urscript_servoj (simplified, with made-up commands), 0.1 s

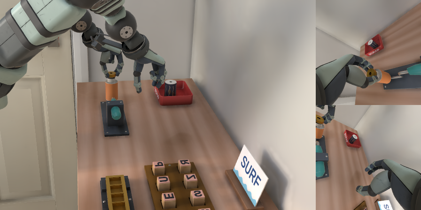R joints 150 43 41 131 48 5 -21, 455 -188 993, 0 0 -100, 98 18 0, 45, tips 13 10 104, 20 68 105, 5 68 105, -9 33 56. L joints 143 -1 41 119 43 5 26, 476 61 939, -1 0 -100, -99 -13 1, 21, tips 14 -24 104, 20 -56 105, 4 -58 105, -8 -34 52. Torso joints 687. Base. Camera -70 -1038 1415, 50 75 -43, 84 -54 3
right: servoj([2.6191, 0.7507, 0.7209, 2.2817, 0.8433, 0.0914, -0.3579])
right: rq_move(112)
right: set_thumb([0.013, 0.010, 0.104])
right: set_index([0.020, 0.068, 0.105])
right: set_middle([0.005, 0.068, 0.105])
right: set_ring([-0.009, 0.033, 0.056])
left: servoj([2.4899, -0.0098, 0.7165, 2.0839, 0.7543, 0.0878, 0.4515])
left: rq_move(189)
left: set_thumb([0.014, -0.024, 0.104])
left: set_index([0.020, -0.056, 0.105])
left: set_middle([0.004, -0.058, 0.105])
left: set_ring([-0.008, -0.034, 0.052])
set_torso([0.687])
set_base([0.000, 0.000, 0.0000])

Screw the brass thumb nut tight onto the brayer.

right: servoj([2.6177, 0.7535, 0.7188, 2.2820, 0.8426, 0.0939, -0.3608])
right: rq_move(113)
right: set_index([0.020, 0.067, 0.105])
right: set_middle([0.005, 0.067, 0.105])
right: set_ring([-0.009, 0.033, 0.055])
left: servoj([2.5153, 0.1464, 0.5679, 2.1363, 0.3897, 0.1696, -0.1382])
left: rq_move(237)
left: set_thumb([0.015, -0.048, 0.094])
left: set_index([0.018, -0.043, 0.101])
left: set_middle([0.004, -0.045, 0.100])
left: set_ring([-0.008, -0.034, 0.050])
set_base([0.000, 0.000, 0.0004])
